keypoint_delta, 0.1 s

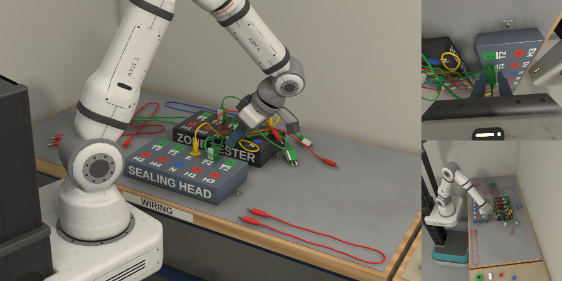R 69 689 1440, -49 83 28, -51 -1 -86, 24. Base. Camera 805, 1 43 90, 100 -2 0

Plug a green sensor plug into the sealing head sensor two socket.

R500517500489500480512501520 B500500500
